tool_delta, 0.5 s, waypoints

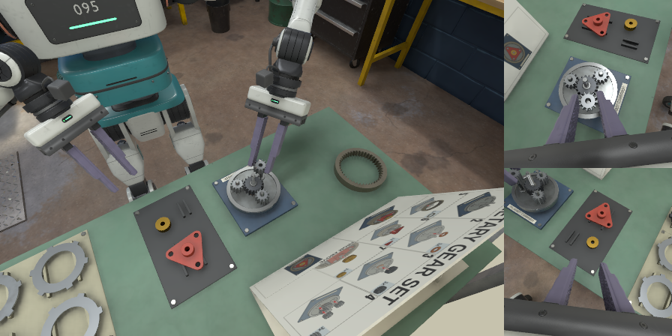R -288 472 325, 42 86 -28, -55 0 -84, 40. L 10 510 387, -26 84 -48, -88 0 48, 32. Camera 591, -2 81 59, 100 2 0

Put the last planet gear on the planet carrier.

R500500500 L489500516500500500468
